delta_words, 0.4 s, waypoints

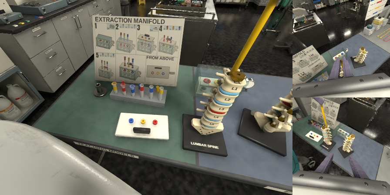R 411 100 51, -15 79 60, 97 -1 26, 65. L 206 26 260, 47 69 55, 76 0 -65, 11. Base. Head 30 46. Camera 442, 0 72 69, 100 0 0

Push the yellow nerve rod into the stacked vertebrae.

R right 0 L right 1 down 86 away 4 tipaway 0 close 11
